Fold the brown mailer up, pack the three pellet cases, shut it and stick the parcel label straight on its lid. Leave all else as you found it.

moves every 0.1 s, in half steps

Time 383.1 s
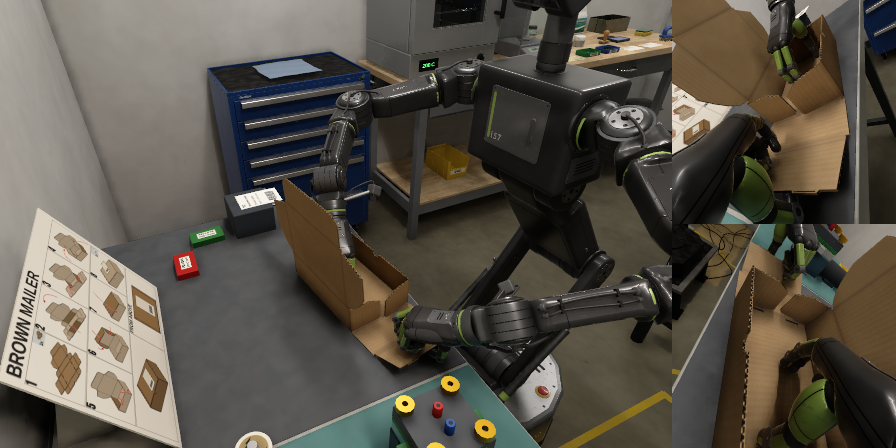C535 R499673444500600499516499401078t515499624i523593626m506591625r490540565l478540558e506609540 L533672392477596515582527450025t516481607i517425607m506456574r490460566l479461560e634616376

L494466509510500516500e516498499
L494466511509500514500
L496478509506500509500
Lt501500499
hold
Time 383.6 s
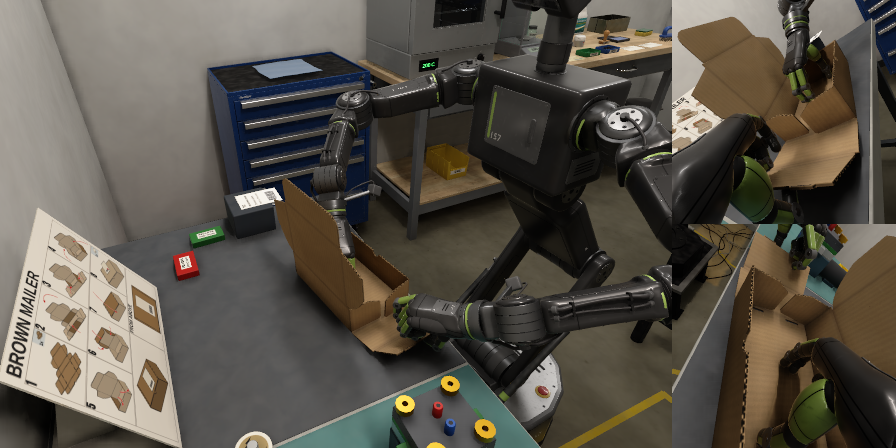C535 R499673444500600499516499401078t515499624i523593626m506591625r490540565l478540558e506609540 L531666394467592521579539452025t517481606i517425607m506456574r490460566l479461560e637616376

hold
L489478515
L478460529497502496500t501499500
L468450543494506489500
L462452553490508482500
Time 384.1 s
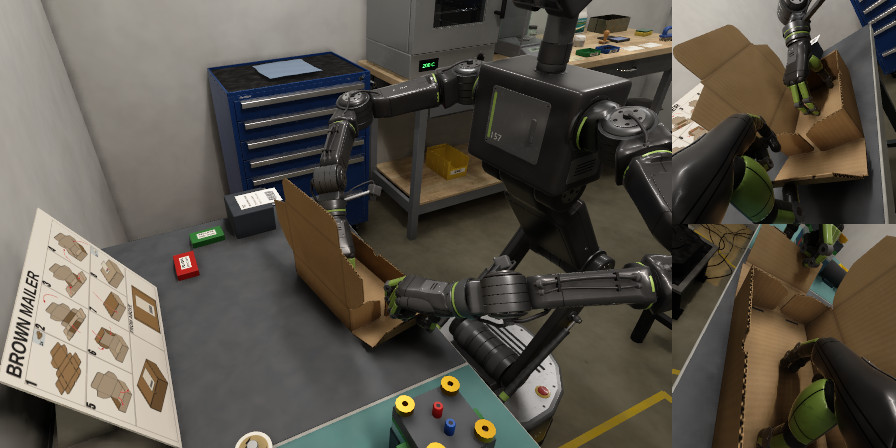C535 R499673444500600499516499401078t515499624i523593626m506591625r490540565l478540558e506609540 L527658400473594519579533449025t517481606i517425607m506456574r490460566l479461560e633612376

L457460560485508479500
L456470564485506479500
L453478567488502480500e421466512
L454486565491502486500e428470515
L472486541494502493500
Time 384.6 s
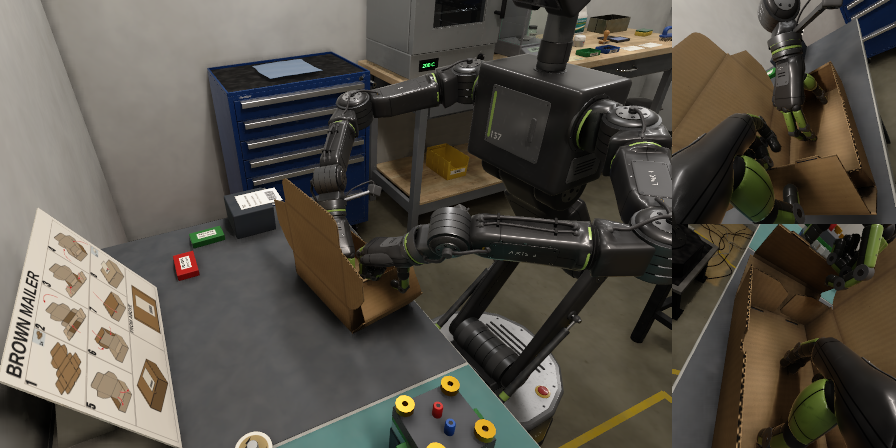C535 R499673444500600499516499401078t515499624i523593626m507591625r490540565l478540558e506609540 L517651416489599508580513442027t517482607i517425607m506455575r490460566l479461560e613603378

L495486507500504498500t501497498m500502499
L517476476503506504500
L534470456506508507500t500498499
L546466445508510509500
L553468442510514510500m500499501
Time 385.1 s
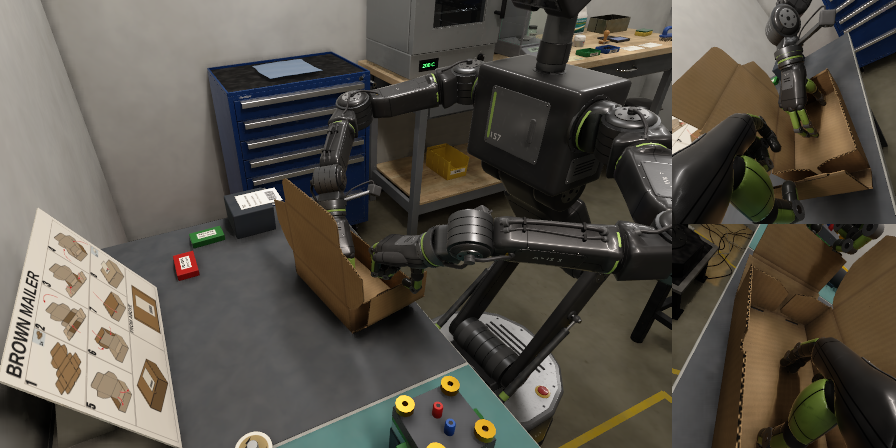C535 R499673444500600499516499401078t516499624i524593626m507591625r490540565l478540558e506609540 L523645408486598512576518438023t518479605i517425607m506457574r490460566l479461560e620603376

L559478432513516514500t500501500
L560488426513516516500t499501501e560510494
L539494451510510510500e534504497
L513496485t499501501
hold
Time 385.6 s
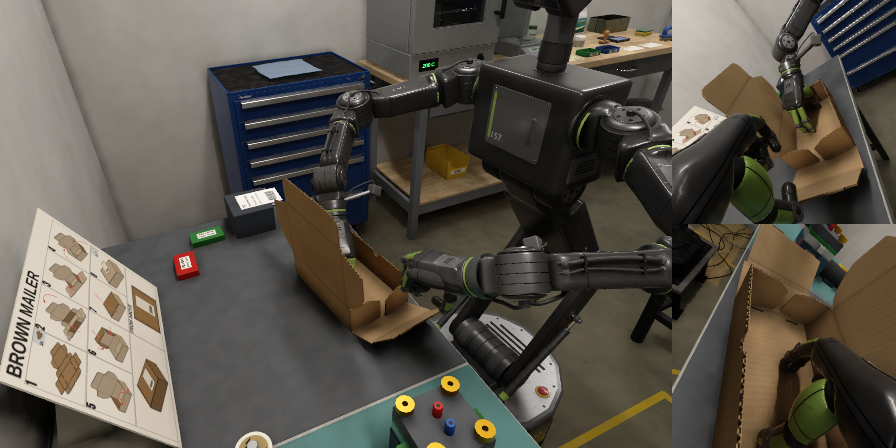C535 R499673444500600499516499401078t515499624i523593626m506591625r490540565l478540558e506609540 L534641395478595523567532433025t517480606i517425607m506456575r490460566l479461560e632605374

hold
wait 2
Lt500500501i500499502
Lt501505508i500493510m499499511
Lt503515516i501481517m499486534
Lt498525516i503474514m499464547
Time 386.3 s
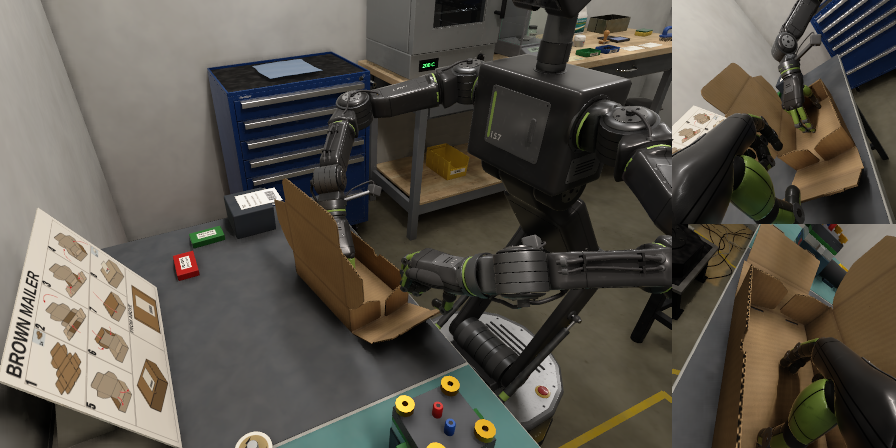C535 R499673444500600499516499401078t515499624i523593626m507591625r490540565l478540558e506609540 L534641395478595523567532433036t518486615i516416619m505455589r490460566l479461560e631605374

Lt498525508i506479506m501443537
Lt498516501i505490500m501457517
Lt499508498i504497499m501474501
Lm501488499
hold
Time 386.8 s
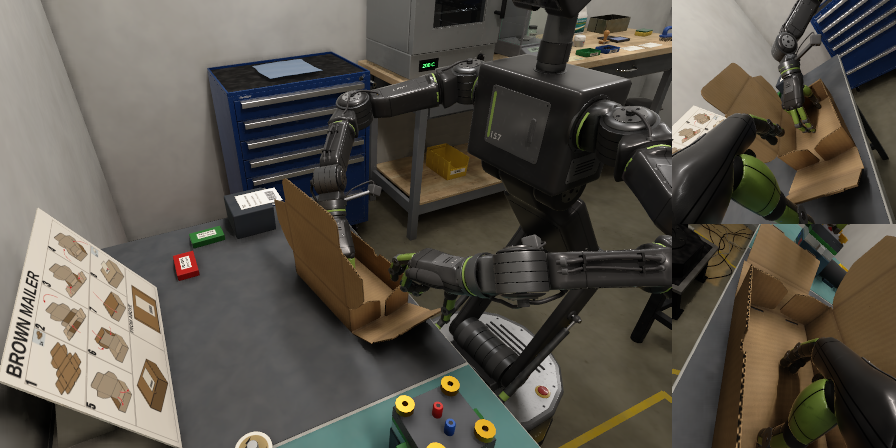C535 R499673444500600499516499401078t515499624i523593626m507591625r490540565l478540558e506609540 L534641395478595523567532433096t515512623i523395624m506398625r490460566l479461560e631605374

hold
hold
hold
L507506492500504502500t500496501i500503501m500503500
L517512482502508502500t500493501i500507501m500506500
L519514476502508502500
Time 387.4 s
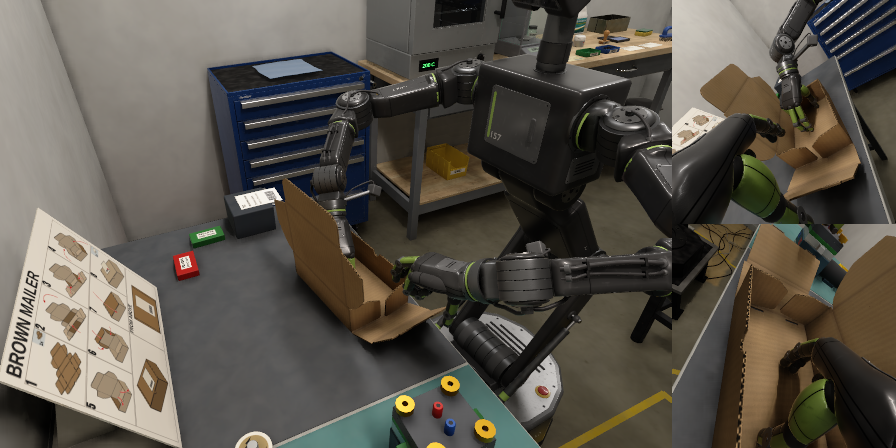C535 R499673444500600499516499401078t515499624i523593626m507591625r490540565l478540558e506609540 L535643393478594524565533431096t515509624i523398625m507397625r490460566l479461560e632606374

L520514477502508502500t500494502i500504501m500502501
L520514477502508502500t500483502i500508501m500507501r500500498l500500498
L520514477502508502500t500495500i500505500m500505500r500499500l501500500
L520514479502508502500t500500499r500500501
L520512479502508502500t500503498i501502499m500504499r500500501l500500501
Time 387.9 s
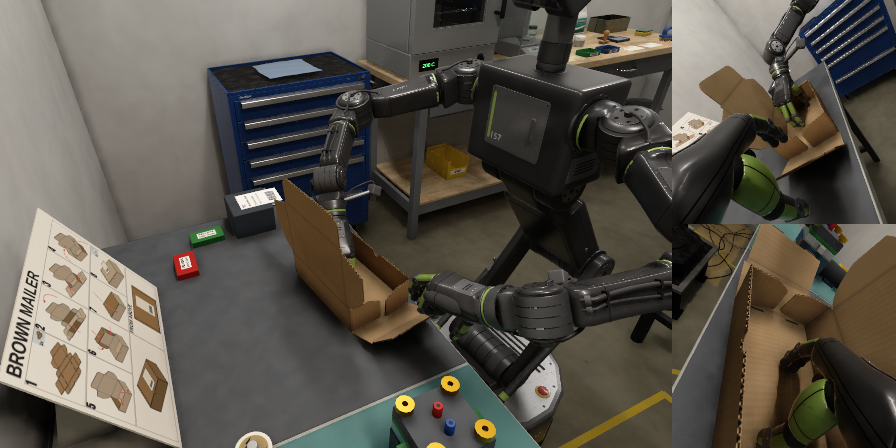C535 R499673444500600499516499401078t515499624i523593626m507591625r490540565l478540558e506609540 L541647386478593528559536428078t515498625i523407626m507405625r490459566l479461560e633608375

L518514480502508502500t500498499i501504500m500505500
L516514480502508502500t500491500i500505500m500510500
L513518485500508500500t500494500i500506500m500505500
L510518488500506500500t500494500i500505500m500505500
L507518492502504502500t500499500i500501500m500501500
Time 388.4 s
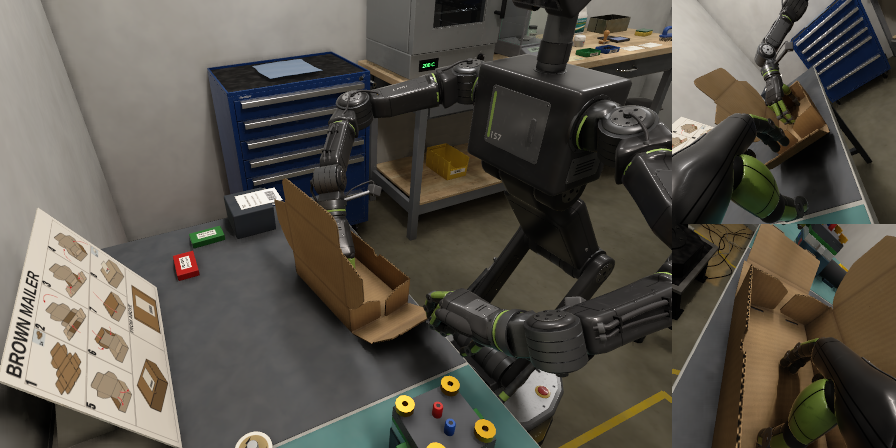C535 R499673444500600499516499401078t515499624i523593626m507591625r490540565l478540558e506609540 L545651381479592532553538424064t515492624i524414625m506413625r490460566l478461560e632610375

L505518497t500491500i500504500m500505500r500500499l501500499
L502522500t500497500r499500500l501500500
L498522502500500500500t500492500i500505500m500504500r500500499l500500499
L498522502502500502500t500501500m500502500r500500501l500501500
L499524504t500493500i500504500m500503500r500500499l500500499
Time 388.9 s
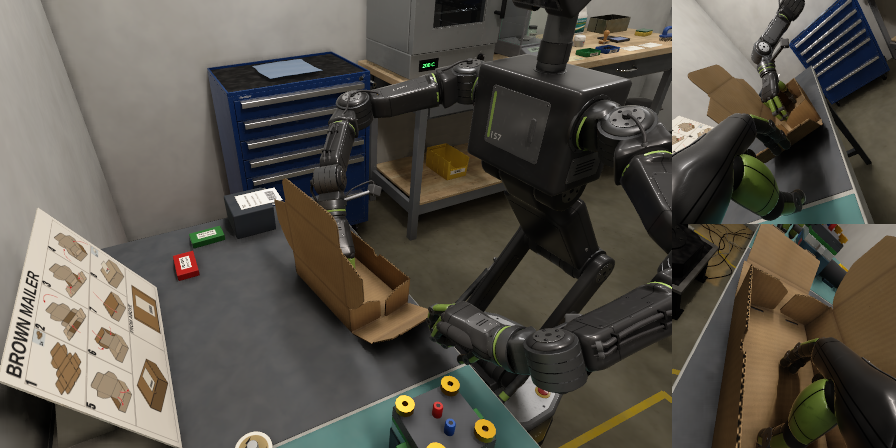C535 R499673444500600499516499401078t515499624i523593626m507591625r490540565l478540558e506609540 L546657381478591534552540425052t515485624i524419625m506418625r490460566l478461559e632613376

L497522507t500501500i500501500m500501500r500500501l501500500e496504501
L495518507t500494500i500503500m500503500r500500499
L489508515500500502500t500501500i500501500m500501500r500500501l500500501
L483500524t500499500i500503500m500504500
L478488533t500495500i500503500r500499500l500500499
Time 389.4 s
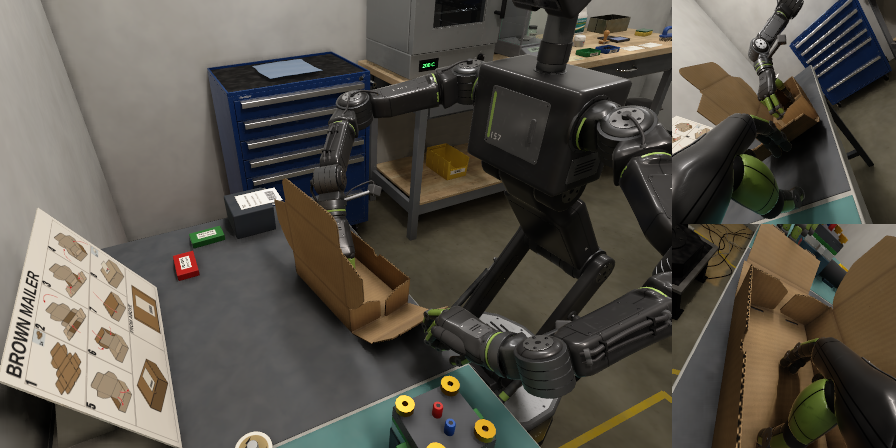C535 R499673444500600499516499401078t515499624i523593626m506591625r490540565l478540558e506609540 L544661384477591534551542425046t515483624i524422625m506422625r490460566l479461560e630615376

L474480540t501488498i499506499m500506499r500500497l501500497
L470476543t501478495i499511498m500509497
L470476543t500503500i500501500m500501500r500500501l500500501
L470478543r500500502l500500502
L471482545m500494502e484490499
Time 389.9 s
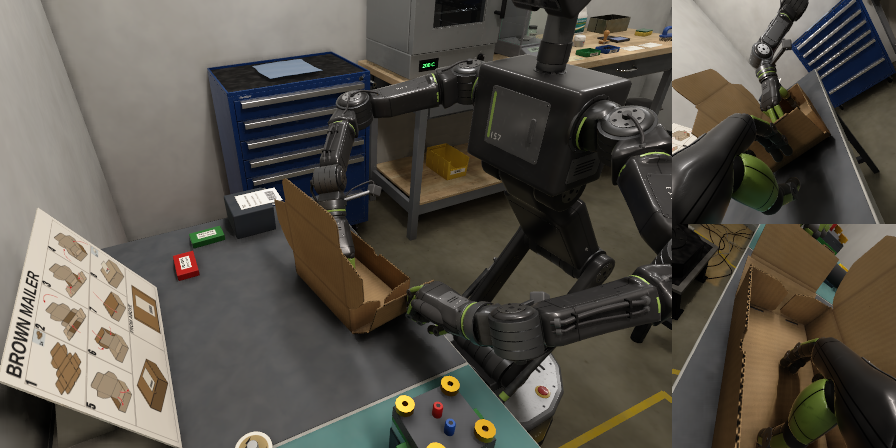C535 R499673444500600499516499401078t515499624i523593626m506591625r490540565l478540558e506609540 L536656395477591534551541425033t516475624i523428625m506428624r490460565l479461559e628614377

L469486545m500496502
L469488545
L469492547
L469496547
L467502548
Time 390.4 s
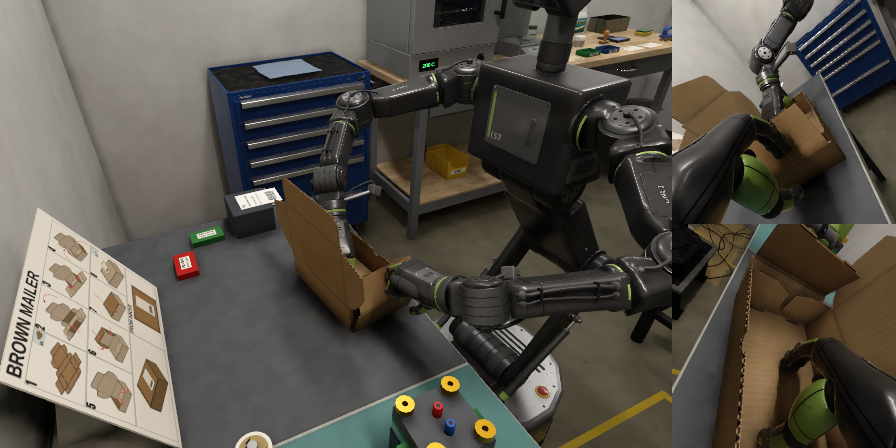C535 R499673444500600499516499401078t515499624i523593626m506591625r490540565l478540558e506609540 L528653407477591534551541425040t515481624i523426625m506424626r490460566l479461559e622614377

L469506545
L471512545m500500499
L470520543
L475526538498500498500e473506510
L482532530492500493500i500496501
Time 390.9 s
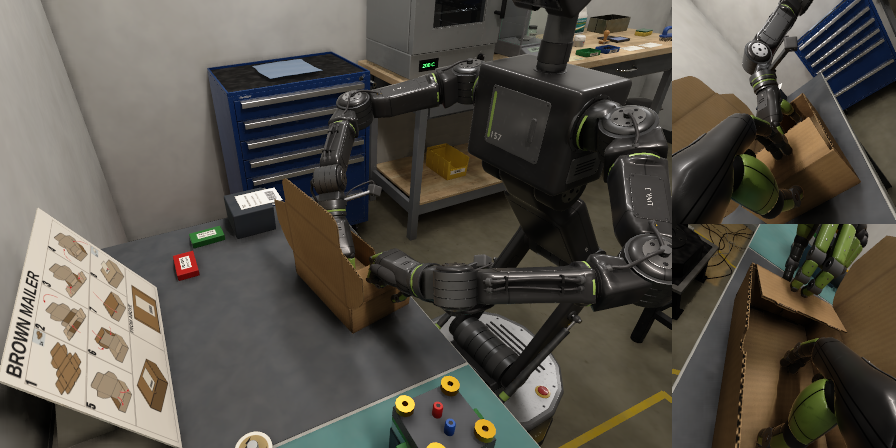C535 R499673444500600499516499401078t515499624i523593626m506591625r490540565l478540558e506609540 L521657417477591534552541425039t515481624i523428625m506425625r490460566l479461559e615616380

L488526519483500487500
L492516510474500483500t500499500
L495510507472500481500i501500500m500501501
L495508507471498479500t500496500i500502500m500501500
L497510505474498481500t500493499i500504499m500503499r500500498l500500499
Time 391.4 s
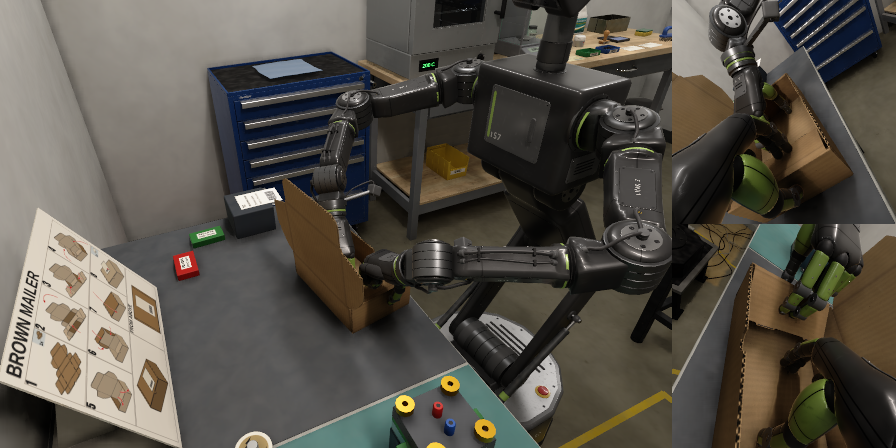C535 R499673444500600499516499401078t515499624i523593626m506591625r490540565l478540558e506609540 L519662420492599514556516419040t515480624i524426625m506425625r490460566l479461559e607610381

L498510502474500485500l500500498e471466506
L498510502476500485500t500493499i500503499m500504499r500500497
L498510502479500486500t500495499m500503500
L500512500483500487500i500502500
L502512500485500489500t500495499i500502500r500499499
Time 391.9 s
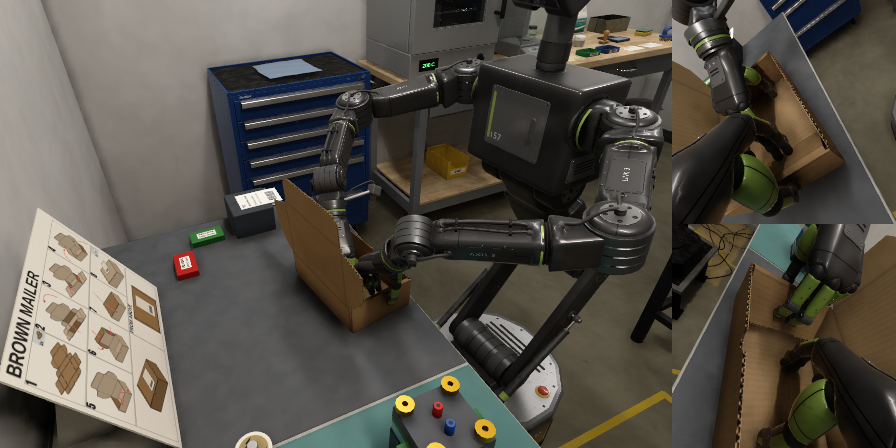C535 R499673444500600499516499401078t515499624i523593626m506591625r490540565l478540558e506609540 L520665419505600493557492418032t515475623i524429624m506428624r490460563l478461557e599603384

L502510500488500490500m500502500l501499499
L502508498488500492500i500502500
L504508497t500497500m500502500
L504506497t500497500i500502500
L505504495m500502500
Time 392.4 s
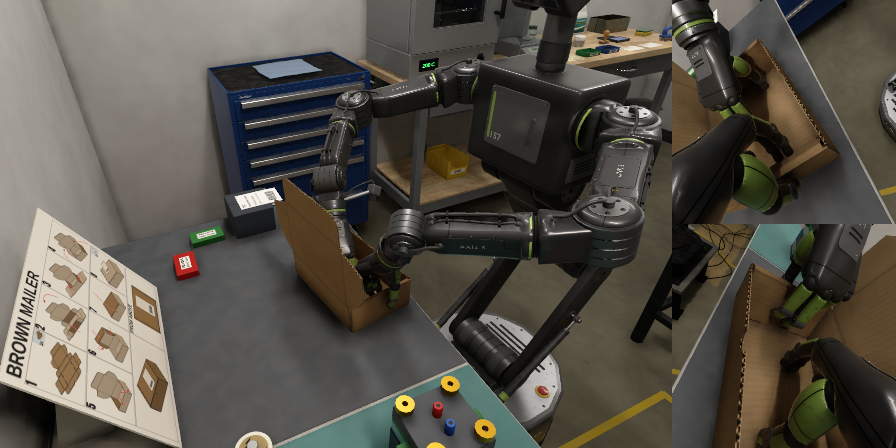C535 R499673444500600499516499401078t516499624i523593626m507591625r490540565l478540558e506609540 L520666418510598485556482419027t515472623i524431624m506430624r490459562l479460556e597602385

L505504495i500502500
Lt500498500
L504502497t500498500
Lt500498500i499502500m500502500
L504500497502500500500
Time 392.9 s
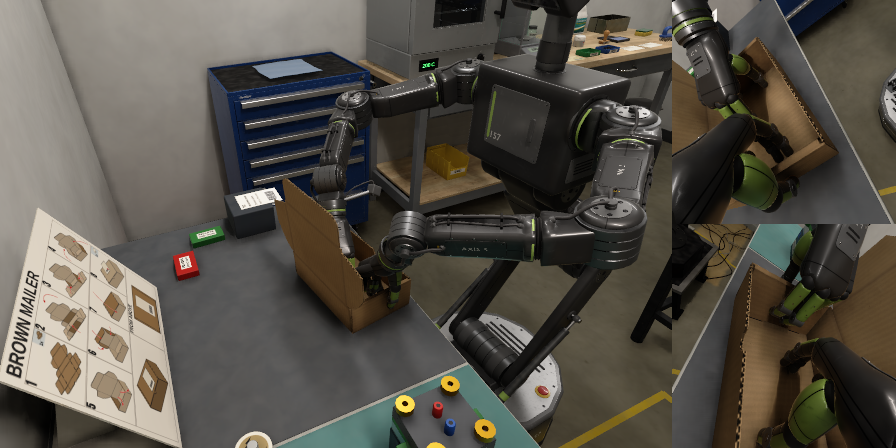C535 R499673444500600499516499401078t516499624i523593626m507592625r490540565l478540558e506609540 L521667417510598486556482419023t516469623i524432625m506431624r490459562l479460556e598602384

hold
L502502498500500500500i500503500
hold
R500498500500500500500 L500498500
hold
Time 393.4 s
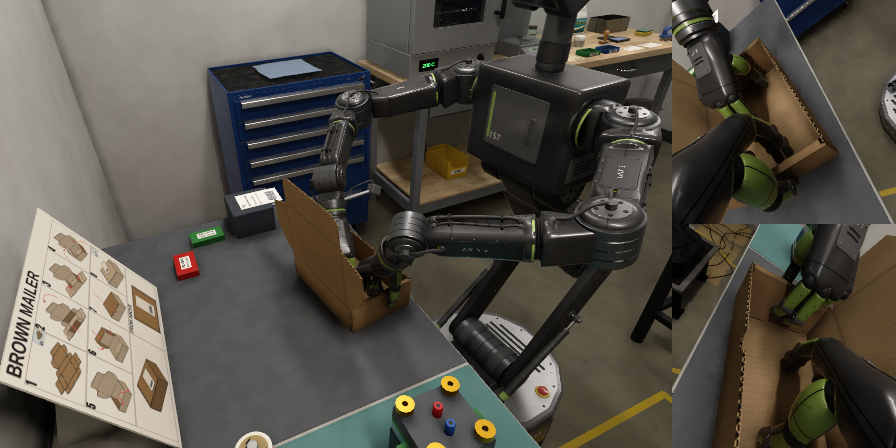C535 R499673444500600500516500401077t516501624i523593626m506593625r490540565l478540558e506609540 L520667417510598486556483419022t516469623i523433625m506432625r490459562l479460556e598602384

Lt500497500i500504500m500503500
Lt500495499
Lt500494498i500504499m500503499
R503500504 Lt500492498i499506499m500505499
R504510507 L504500499502500502500t501491498r500500499l500500499
R505522515 L506500499503502505500t501490498i499507499m499506499
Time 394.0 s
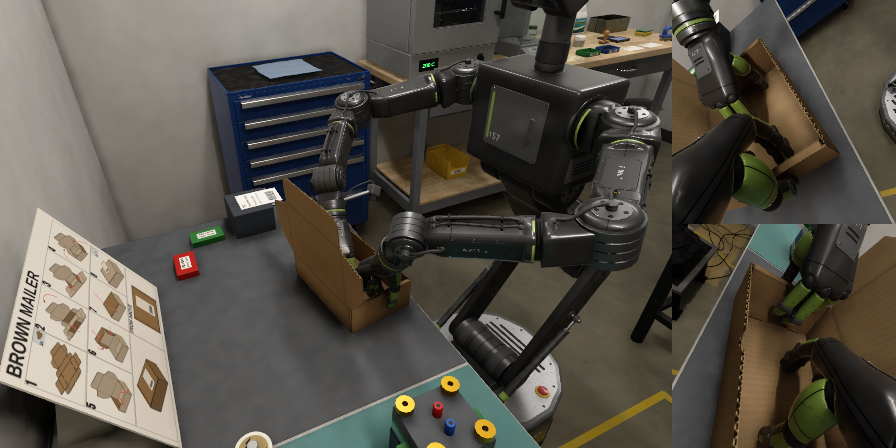C535 R499673444500600499516499401077t515501624i523593626m506593626r490540565l478540558e506609540 L520667417510599487556484419020t516468623i524434625m507433625r490459562l479460556e598602384

R508526517504498501500 L506502499503502504500t501489497i499507498m499506498
L504502499502500502500t501489496i499509497m499507497r500500499l500500499
R504526511502500498500 Lt502488496m500508497
hold
Lt502486496i499509498m500508497r500499499l500499499
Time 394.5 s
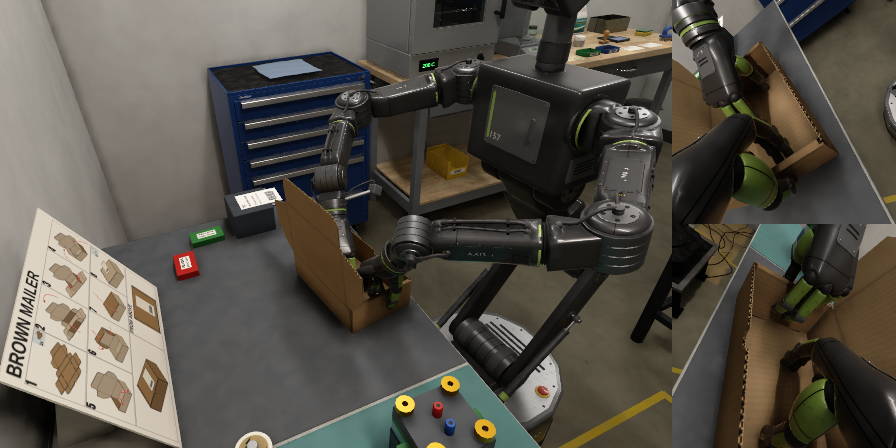C535 R499673445499600500516500401075t514503624i523593626m506594625r490540565l478540558e506609541 L521667417507599489556487418018t515467623i523434625m506433625r490459560l478459554e600603383

Lt502485495i499510498m500509497
Lt502484494r500499499
Lt502483494i499511497m500510496r500500499l500500499
Lt502482493
L502498500t502481493i498512496m499511496r499500499
L500494500t503480492l501500499
L500490500t503479492i498513496m499512495r500499499
L498488502
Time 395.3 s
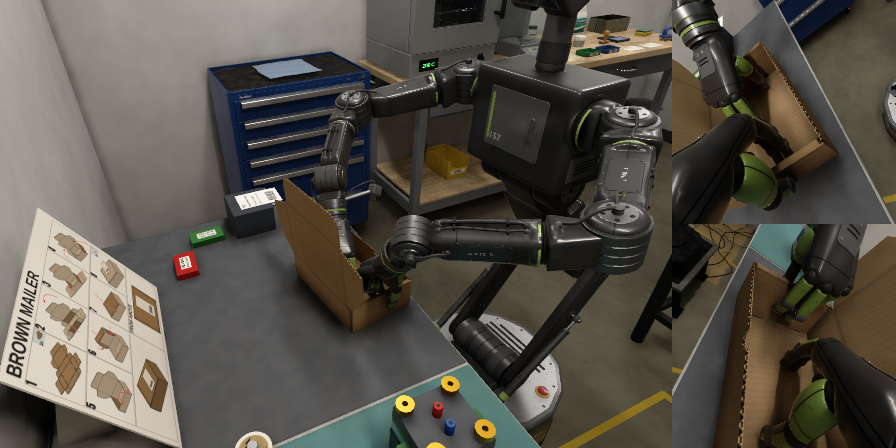C535 R499673445499600500516500401075t514503624i523593626m506594625r490540565l478540558e506609541 L521666417508599489556487418017t515466623i523435625m506434625r490458558l479459553e600603383

Lt503476490i499515495m500514494r500499499
hold
Lt504474489i498516495m500514495r500500498l500499499
Lt504473488
Lt504473488i498514495m499512495l500499499
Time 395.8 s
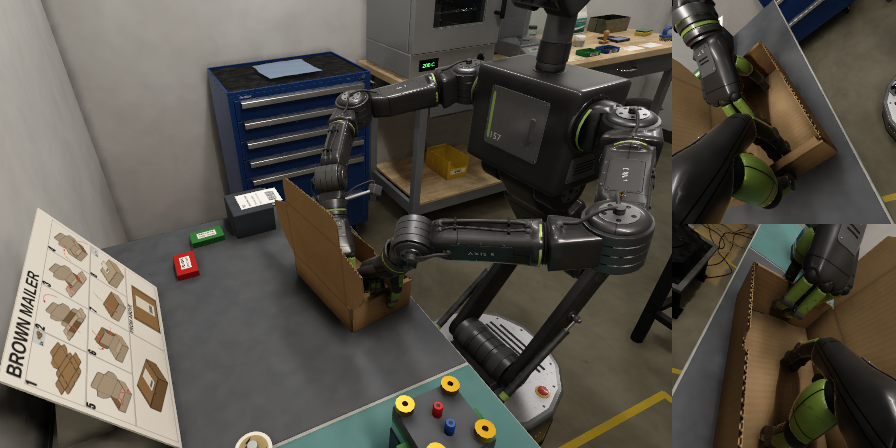C535 R499673444499600499516499401076t514503624i523593626m506594625r490540565l478540558e506609541 L521666416508599489556486418008t516463623i523440624m506440623r490457557l478458552e600603383

L497490505t503473488m499510496
Li499511496
Lt503474488m500509497r499499499
Li499512496
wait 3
L497498505t502476489i497510496m499508496
L498506502t501479491i498509497m499507497
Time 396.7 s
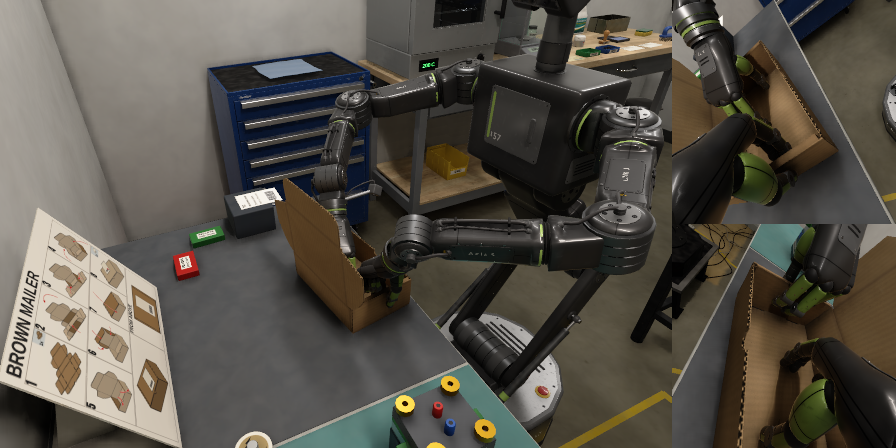C535 R499673445499600499516499401076t514502624i524593626m506593625r490540565l478540558e506609541 L521666416508599489556486418004t517462623i524443624m507442624r489457556l478458551e600603383

L498510502t501481492i498508497m499505497
R502526512 L500514500t500482493i499507498m499505498
L500520500t500483494i499506498m499504499
L500524500t500484494
L500528500t500485494i499506498m500503499
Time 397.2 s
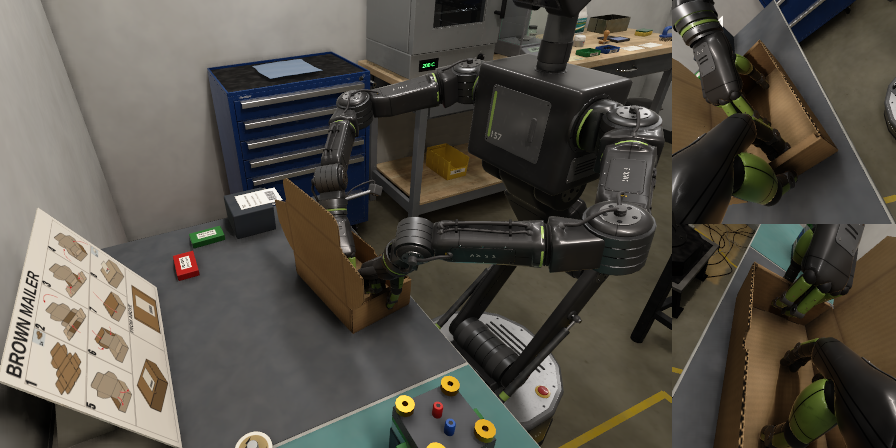C535 R499673445499600500516500401075t513503624i523593626m506594625r490540565l478540558e506609540 L521667416506599489556487418005t516462623i523443624m506442624r489457556l478458551e600604383

L502530498i499505498
L504532497t501485494i499506498m500504498
L504536497
L504540497t501485495
L505542497
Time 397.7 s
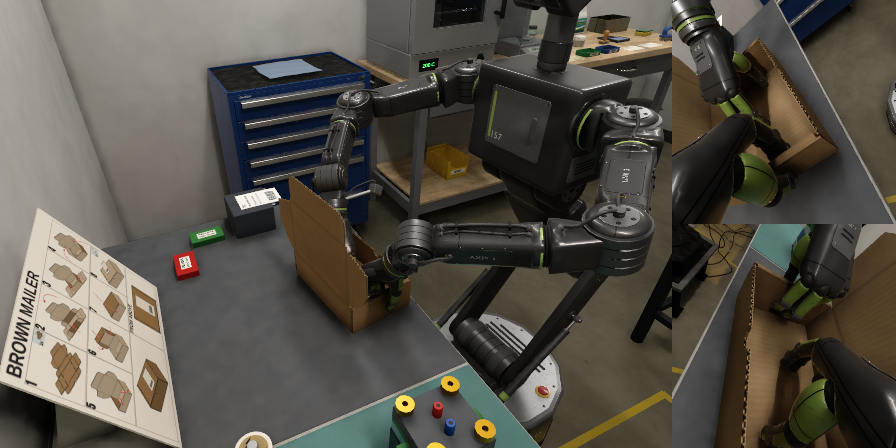C535 R499673445499600500516500401075t513504624i523593626m505595625r490540565l478540558e506609540 L521668416505599489556488418005t516464623i523444624m506444622r489457554l478458551e600605384

L507542494
L507542494
L507542494
hold
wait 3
L507532494t500486495i499502499m500501500
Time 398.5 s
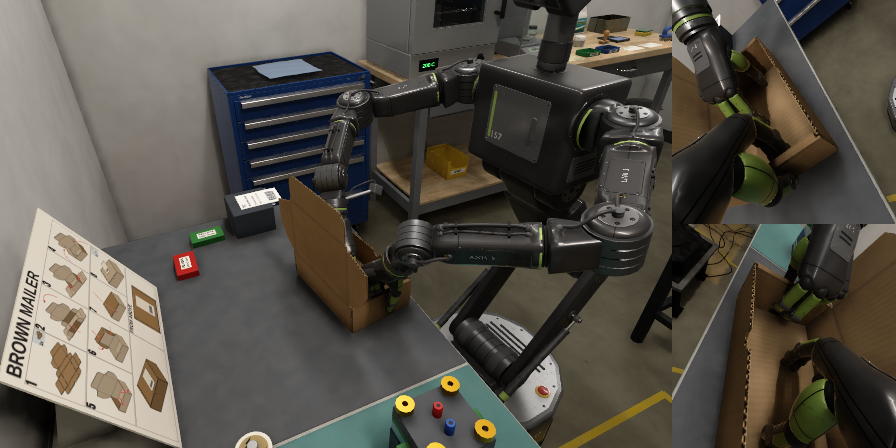C535 R499673445499600500516500401075t513504624i523593626m505595625r490540565l478540558e506609540 L521669417504599488556487418005t516464624i523445624m506444622r490457553l478458551e600605384

L505524497501500496500t500490497r500500502
L504516499502500498500t500497499i500501500m500501500r500500501
L502506500t500502500i500499500m500499500r500500499l500500501
L500496500502498500500t500504500i500497500m500497500r500500499l500500499e502490498
L498482502t500501500i500500499m500499500l500500499e502486498
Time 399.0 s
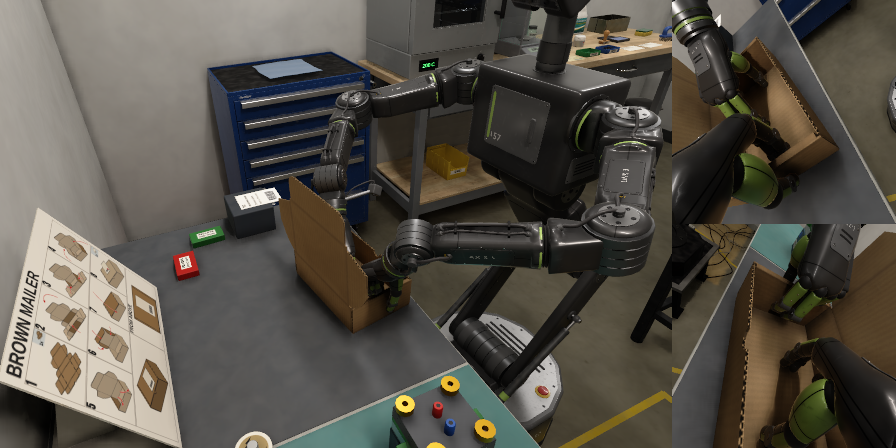C535 R499673445499600500516500401076t514503624i524593626m506594625r490540565l478540558e506609541 L520668416504599488556487418011t516467624i523442624m506442623r490457553l477458551e600604383

L498464502t500502500i500498500m500498500l501500500e500486498
L501452506502500502500t500506500i501493501m500493501r500501502l501500501e505480495
L499436513511500506500t499515501i501483502m500484502r500502506l501502505
L497424517522498508500t499506501i501492502m500492502r500502509l500501503
L510436510518488507500t499512500i500487500m500487501l501502505
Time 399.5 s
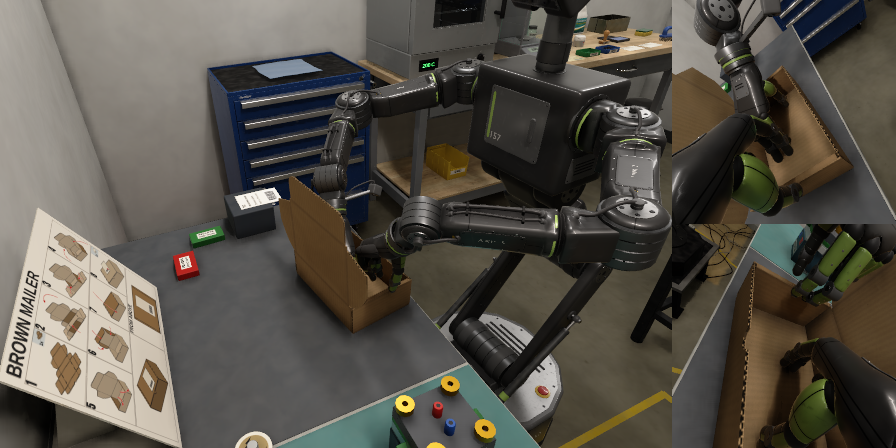C535 R499673445499600500516500401076t514503624i524593626m506594625r490540565l478540558e506609541 L520652419500600498558498419033t515478625i524430626m506430625r490459560l478459554e603600381

R504524511 L528458498509476502500t500503500i500496500m500496501r500501503l500500503
R502510512r500500501 L540472487504468501500t500509500i500490500m500490501r500500502l501500502
R502492510502498498500t501501500i500497499m500497500l501499501 L547476482502466500500t500503500i500497500m500497500r500500502l500500502
R502468508t501506500i500499500 L551478479500464500500t500507500i500493500m500493500r500500502e567476480
R501442506500498500500t501515501i500496501m500492500r500500498l501500498 L553478481500464500500t500504500i500497500m500496500r500500502e568476482
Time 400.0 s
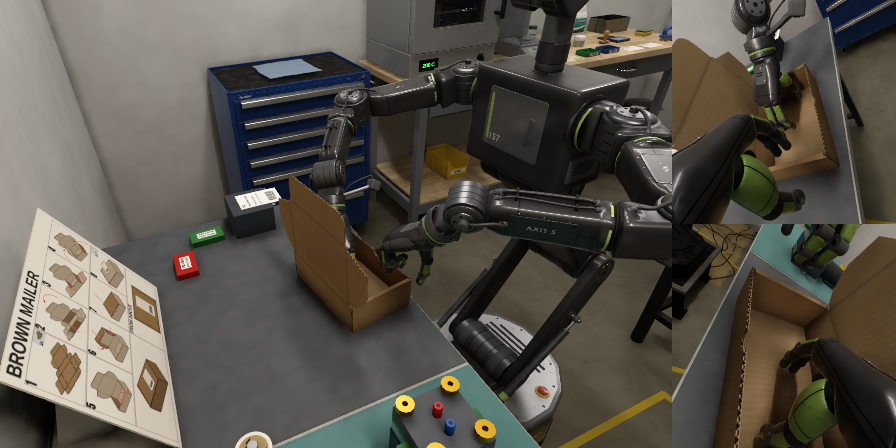C535 R499669446500600500517500401070t515506624i523591626m506591625r490540566l479539559e506608542 L531646414500600500580500440052t515487625i524420625m506420625r490460564l478460558e619595375

R502418508t500499500i500499500m500499500r500500501l500500501e495480503 L555476480500466500500t500506500i500494500m500494500r500500502l501500501e567480488
R503404514t500494500i500500499m500501500r500500501l500500501e493448518 L555478480500466500500t500504500m500496500r500500502
R500412531500502500500 L553480481500464500500t500505500i500495500m500495500
R493424546498508500500t500494500i500504500m500503500 L551478479500464500500t500505500i500495500m500496500r500500501l500501501
R490452570500514498500 L551480479500466498500m500496500
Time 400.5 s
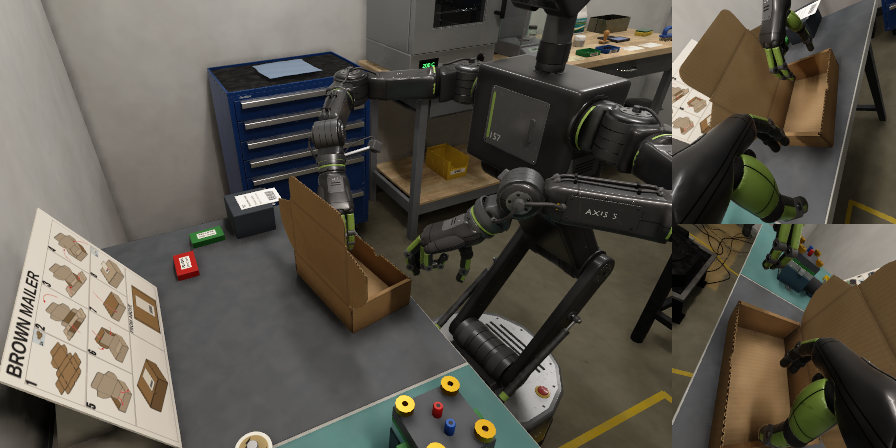C535 R499648453500600500514500401075t515502624i524593625m506592625r490540566l479539560e504596550 L546640408499600500595501470067t515494625i524412625m506412625r490460566l479461559e638591373

R484466587500518500500t500496500i500504500m500504500 L547478482500468500500t500503500
R482474598500522500500i500502500 L529486492500480500500
R482476600500522500500t500496500i500503500m500504500e519484592
R480478600502522498500e525486589 L500498502
R480478600502522500500t500496500i500503500m500504500e533486589
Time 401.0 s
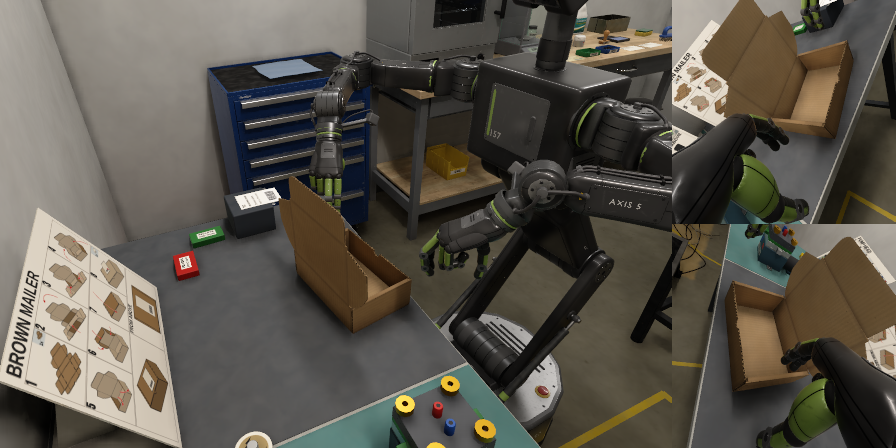C535 R493641479500600500493500400085t515497624i524597625m506597625r490540566l479539560e509592575 L551638406499600500598501481070t515496625i524411625m506411625r490460566l478461560e645589374

R482480600500522500500e539490588
R487480593500520500500i500502500
R491484557500512500500
R496496521
hold
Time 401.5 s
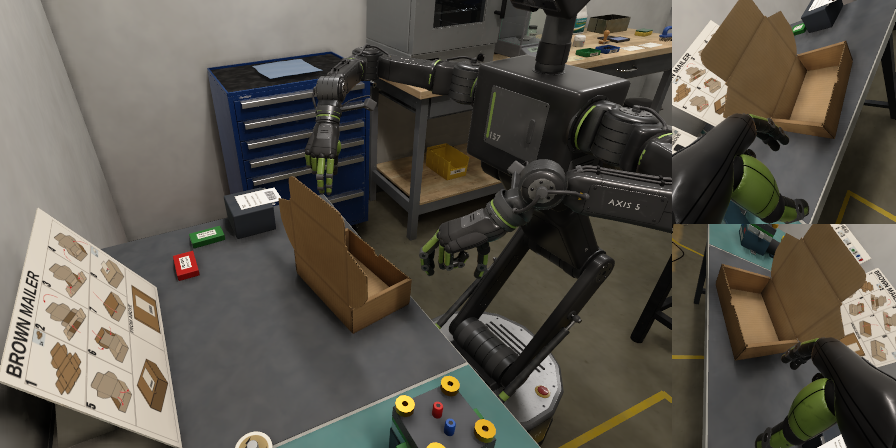C535 R490638495500600499482499402090t515494624i524599625m506599625r490540566l479539560e517591591 L551638407500600500598500481070t515496625i524411625m506411625r490460566l478461560e645591374

R502500498502500500500
hold
L504498501500498500500
hold
hold
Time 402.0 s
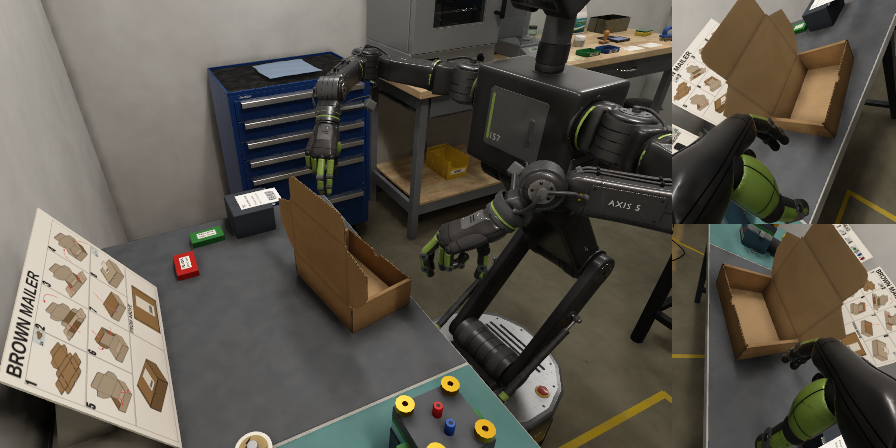C535 R491638495500600500481500402090t515494624i524599625m506599625r490540566l479539560e516590590 L551638406500600500598500482070t515496625i524411625m506411625r490460566l478461560e645591374

R500498500 L500498502
hold
Li500499500
Lt500504500i499495501m500497500r500500503l501500501
Lt500510500i498492501m499492501r499499525l502503513
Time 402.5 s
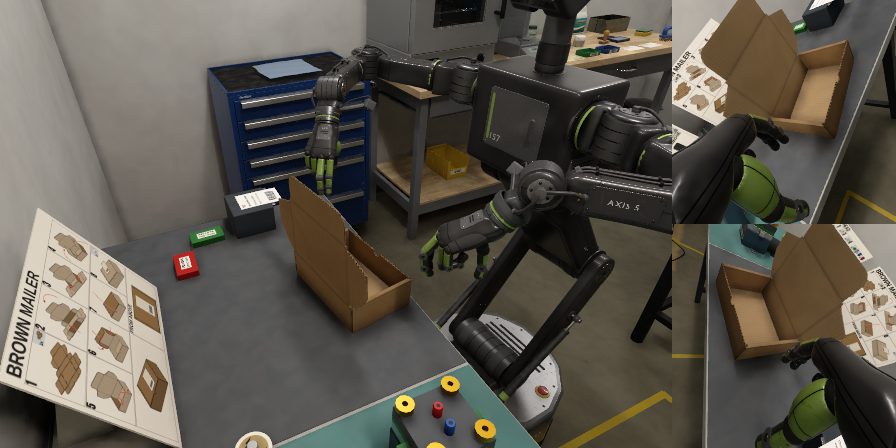C535 R490638495500600500482500402090t515494624i524599625m506599625r490540566l479539560e516590590 L551638406500600500598500482075t515498625i524408626m506409625r490460568l479461561e645591374

Lt500514499i497487499m498486500r497474550l499491537
Lt500512498i498492499m498486499r497447551l494460547
Li499492498m499491499r498436529l492433527
Lr500461507l492447507
Lr501480498l499474495
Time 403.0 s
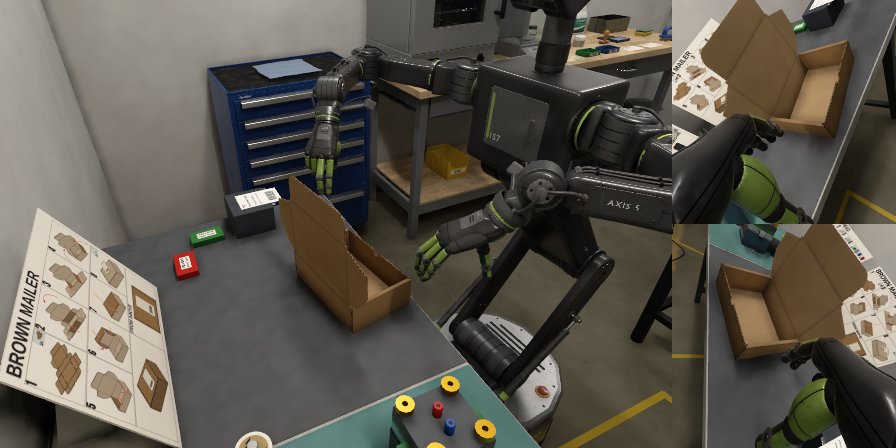C535 R490638495500600500481500402090t515494624i524599625m506599625r490540566l479539560e516590590 L551638406500600500598500482096t515512623i521395624m504394625r487399623l471401605e645591374

Ll500492496
Lr500495499l501495497
Rt500499500i500501500m500501500r500500501 Ll500496498
Rt500497500i499503500m499503501r500498512l501499504
Rt500495499i498505499m499505500r498512541l501500525
